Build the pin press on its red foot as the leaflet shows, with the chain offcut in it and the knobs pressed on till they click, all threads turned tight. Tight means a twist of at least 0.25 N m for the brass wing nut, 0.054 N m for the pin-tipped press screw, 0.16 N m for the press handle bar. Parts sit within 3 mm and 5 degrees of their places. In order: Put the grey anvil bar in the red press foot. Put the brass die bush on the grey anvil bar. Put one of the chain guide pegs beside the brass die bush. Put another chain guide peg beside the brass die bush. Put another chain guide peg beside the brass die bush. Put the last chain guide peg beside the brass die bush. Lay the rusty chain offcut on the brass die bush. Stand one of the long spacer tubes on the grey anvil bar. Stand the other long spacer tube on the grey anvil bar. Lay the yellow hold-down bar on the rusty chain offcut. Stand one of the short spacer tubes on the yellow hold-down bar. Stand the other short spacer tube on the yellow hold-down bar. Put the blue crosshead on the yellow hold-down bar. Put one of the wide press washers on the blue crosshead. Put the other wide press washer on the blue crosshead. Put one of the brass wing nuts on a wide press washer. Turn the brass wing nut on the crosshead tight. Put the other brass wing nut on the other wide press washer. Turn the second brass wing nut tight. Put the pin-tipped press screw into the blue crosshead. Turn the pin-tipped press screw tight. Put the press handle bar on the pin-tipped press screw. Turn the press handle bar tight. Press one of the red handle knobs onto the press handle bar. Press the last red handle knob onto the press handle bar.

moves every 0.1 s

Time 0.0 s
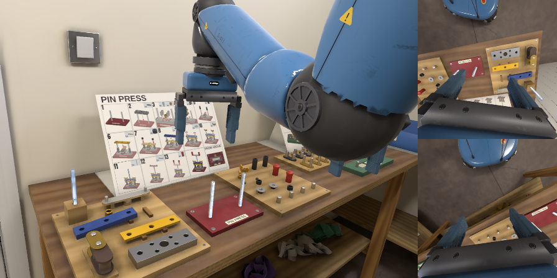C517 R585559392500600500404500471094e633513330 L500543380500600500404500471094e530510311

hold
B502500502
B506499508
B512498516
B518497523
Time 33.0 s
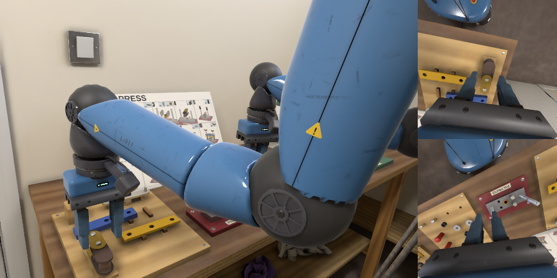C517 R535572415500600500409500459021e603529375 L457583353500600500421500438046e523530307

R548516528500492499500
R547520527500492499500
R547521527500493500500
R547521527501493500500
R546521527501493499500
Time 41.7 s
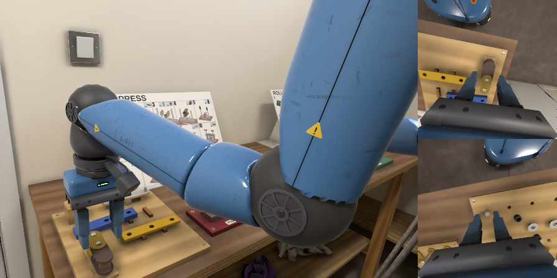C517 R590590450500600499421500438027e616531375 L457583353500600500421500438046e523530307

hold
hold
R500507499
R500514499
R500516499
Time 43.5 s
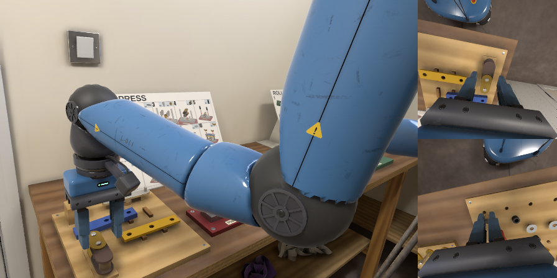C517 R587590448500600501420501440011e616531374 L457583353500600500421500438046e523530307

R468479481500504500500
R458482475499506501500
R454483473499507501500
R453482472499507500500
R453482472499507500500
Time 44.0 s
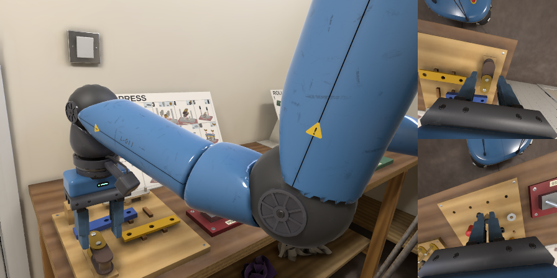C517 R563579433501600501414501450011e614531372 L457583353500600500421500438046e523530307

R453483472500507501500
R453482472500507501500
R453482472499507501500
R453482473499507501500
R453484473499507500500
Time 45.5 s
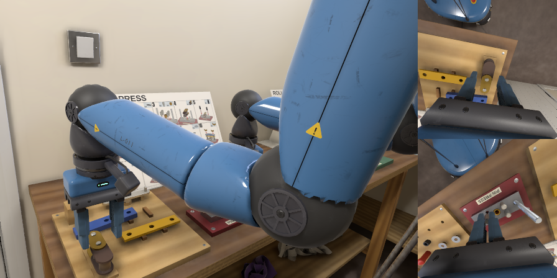C517 R523588409500600500405500469011e596528376 L457583353500600500421500438046e523530307

R500510500
R500503500
hold
hold
R500503500
R500506501
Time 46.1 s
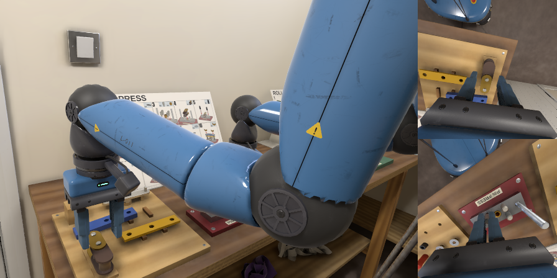C517 R523590409500600500405500469011e596528376 L457583353500600500421500438046e523530307

R500508501
R500507500
R500504500
hold
hold
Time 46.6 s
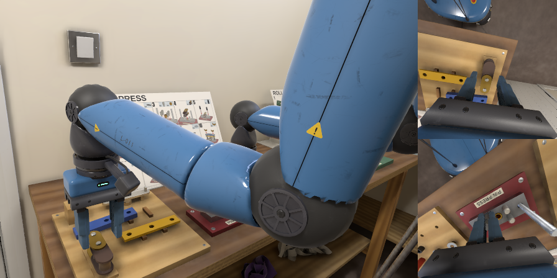C517 R523594409500600500405500469011e596528376 L457583353500600500421500438046e523530307

R500500500500500500510 L500508500
L499515500
L500517500
L500516500500501500460
L500510500500501500460
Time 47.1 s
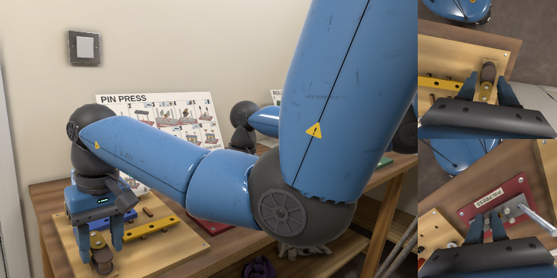C517 R523594409500600500405500469021e596528376 L457591353500600500421500439046e523530307

L500503500500500501460
hold
hold
L500500500500500500470
hold
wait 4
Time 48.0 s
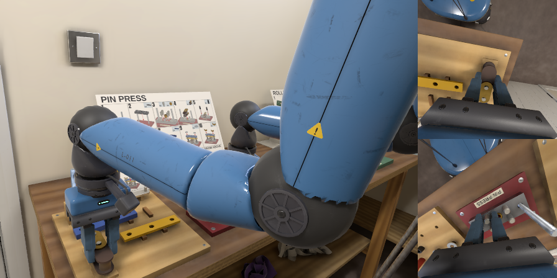C517 R523594409500600500405500469021e596528376 L457591353499600500421500439029e523530307

R500491500 L503491502
R500479500 L507482505
R501468500 L519479515
R501461500 L531478525
R501461501 L538478531
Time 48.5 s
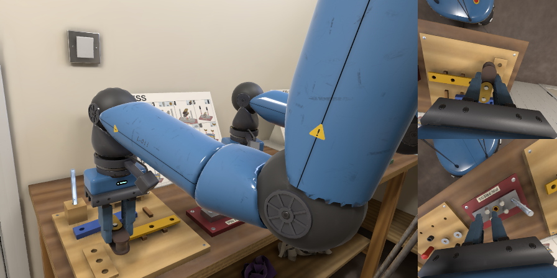C517 R523580409500600500405500469021e596528376 L465583359499600500421499439029e526531307

R503467505500499500500 L540479534
R508481521500497500500 L541479535500500499500
R513494539500495499511 L541478535
R517503549499493499500 L541479535
R518508552500493500500 L542479535
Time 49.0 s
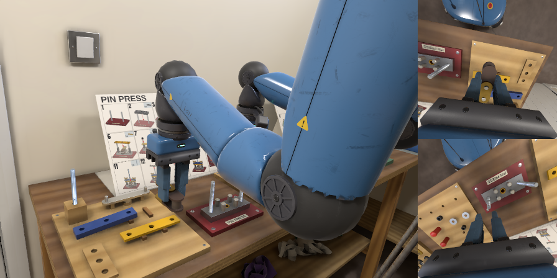C517 R527571421500600500407500463021e594527382 L485573376499600499421499439029e527530311

R518511552500493500500 L542479535
R518511551500493500500 L542479535
R518511551501493500500 L543485536
R518511552501492500500 L542494535
R518512552501492500500 L535513530
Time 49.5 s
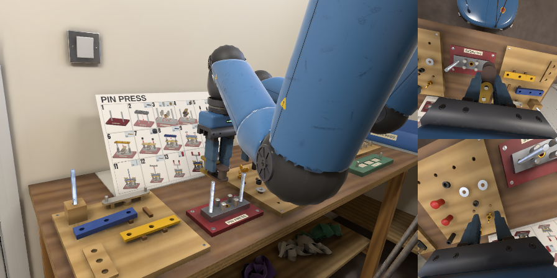C517 R538578453500600499414500449032e592522395 L510564398499600499421499439029e528528324

R517512551501493500500 L527530524
R516511548501494500500 L518533515
R515509544501494500500 L510530508
R511506533501495500500 L504523504
R507504522501497500500 L501516501
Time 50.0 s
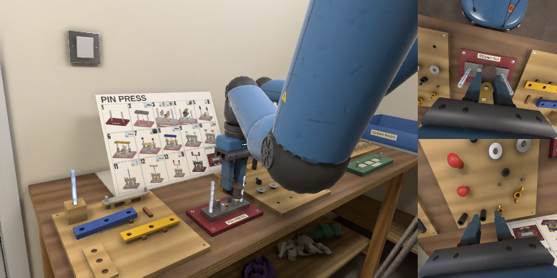C517 R546584477500600499420500440032e589513412 L519579406500600499421499439029e530527327

R504502511 L500508500
R501500503501499500500 L500502499
hold
hold
hold
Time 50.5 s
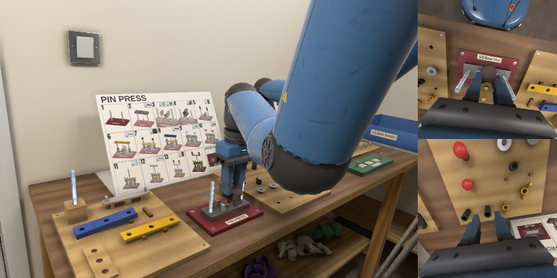C517 R547585481500600500421500438032e588511415 L519583406500600500421500439029e530527327

hold
L500503500
L500506500
L500504500
hold
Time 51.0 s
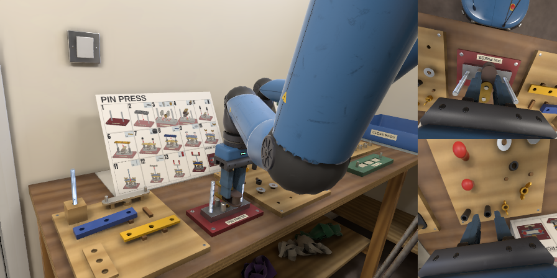C517 R547585481500600500421500438032e588511415 L519585406500600500421500439029e530527327

hold
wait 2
L500507500
L500514500
L500509500
hold
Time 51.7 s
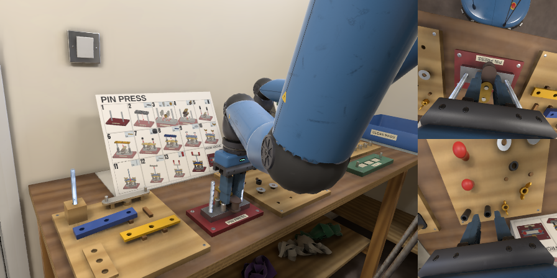C517 R547585481500600500421500438032e588511415 L519589406500600500421500439029e530527327

hold
L501499499
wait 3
L500499499
hold
hold
